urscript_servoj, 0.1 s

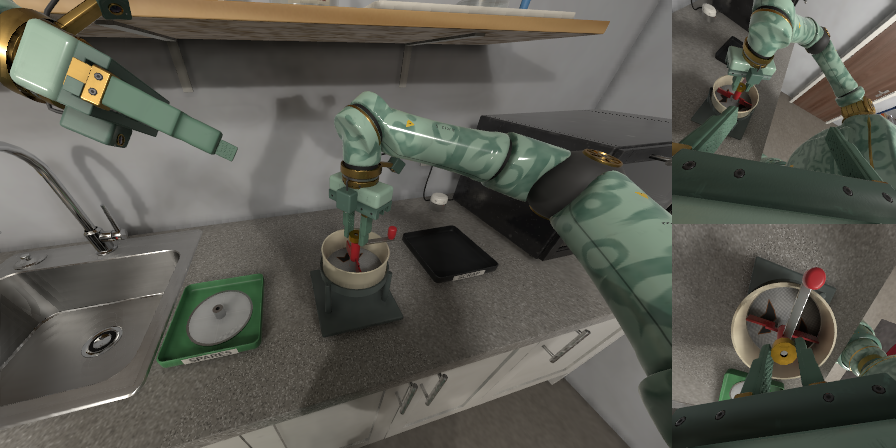R joints 105 34 -83 95 -126 125 77, 491 -153 195, 0 1 -100, -85 -52 0, 28. L joints 97 34 -48 96 -83 95 -30, 425 41 408, -15 -84 -52, -93 -6 37, 110. Torso joints 337. Base. Head -15 35. Camera 151 -22 480, 79 -20 -58, -25 -97 0
servoj([1.8277, 0.5930, -1.4525, 1.6657, -2.1917, 2.1740, 1.3526]) # right
rq_move(189) # right
servoj([1.6851, 0.5881, -0.8442, 1.6752, -1.4523, 1.6625, -0.5217]) # left
rq_move(0) # left
set_torso([0.337])
set_base([0.000, 0.000, 0.0000])
set_head([-0.2543, 0.6185])

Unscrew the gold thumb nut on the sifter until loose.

servoj([1.8398, 0.5930, -1.4677, 1.6656, -2.1769, 2.1583, 1.2555]) # right
rq_move(255) # right
set_base([0.000, 0.000, 0.0001])
